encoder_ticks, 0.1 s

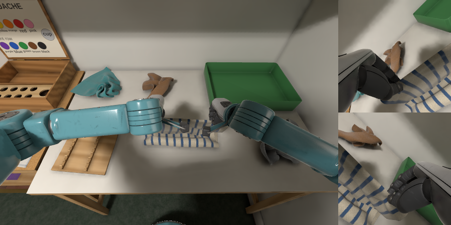R joints 42 40 -55 127 14 -88 63, 461 -155 138, 11 0 -99, 99 1 11, 0, tips 16 46 121, 22 56 124, 4 55 123. L joints 65 22 -81 116 19 -97 83, 462 36 151, 11 0 -99, -99 -1 -11, 0, tips 16 -43 122, 17 -56 125, 5 -52 124. Torso joints 327. Base. Head 0 52. Camera 136 0 596, 62 0 -78, 0 -100 0
2521,2500,1417,3492,2207,1044,2761,0,16,46,121,22,56,124,4,55,123,2789,2295,1130,3373,2261,940,2997,0,16,-43,122,17,-56,125,5,-52,124,327,0,0,2048,2048,2635

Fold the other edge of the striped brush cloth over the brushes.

2502,2511,1407,3535,2186,1024,2779,0,18,61,114,20,43,118,4,51,122,2777,2299,1120,3410,2245,913,3014,0,18,-62,113,19,-38,118,5,-47,121,326,0,0,2048,2048,2636
